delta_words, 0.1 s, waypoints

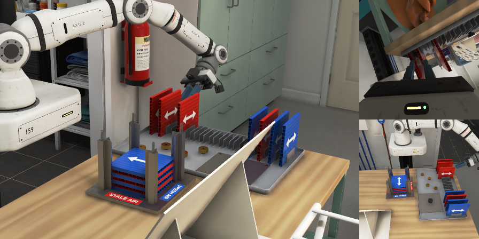R 35 571 1698, -44 50 -74, 69 -34 -64, 23. Base. Camera 643, 1 35 94, 100 -3 0

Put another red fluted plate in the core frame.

R left 25 down 26 away 6 tipaway 9 ccw 12 tipleft 18 B499500500
